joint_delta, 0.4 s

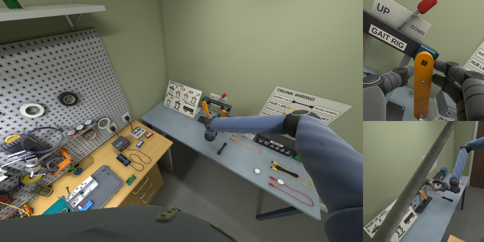R joints 75 14 -118 86 -67 -103 -106, 933 -75 258, 96 -27 -1, -24 -87 44, 32, tips 0 -28 176, 15 27 177, -15 26 178. Torso joints 903. Base. Camera 135 22 958, 65 22 -73, 32 -95 0

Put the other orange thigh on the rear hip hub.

R508495489492499514509485t500528489i500476491m500475491 B500500500
